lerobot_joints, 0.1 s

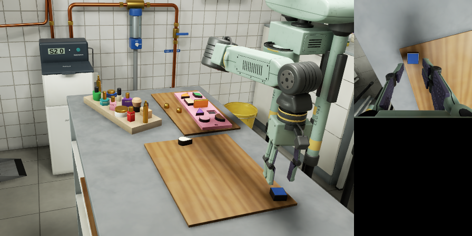R joints -16 109 -88 80 -71 95 22, 527 487 70, -1 -1 -100, 97 -25 -1, 44. Torso joints 578. Base. Camera 1038 1103 545, -32 -85 -41, -94 33 5
{"j1.pos": -16.5, "j2.pos": 109.0, "j3.pos": -88.4, "j4.pos": 80.0, "j5.pos": -70.9, "j6.pos": 95.3, "j7.pos": 21.9, "grip.pos": 37, "t1.pos": 577.8, "forward.pos": 0.0, "left.pos": 0.0, "turn_left.pos": 0.0}

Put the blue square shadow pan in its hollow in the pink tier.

{"j1.pos": -17.7, "j2.pos": 108.2, "j3.pos": -89.3, "j4.pos": 78.6, "j5.pos": -72.0, "j6.pos": 94.3, "j7.pos": 21.7, "grip.pos": 37, "t1.pos": 577.8, "forward.pos": 0.0, "left.pos": 0.0, "turn_left.pos": 0.0}
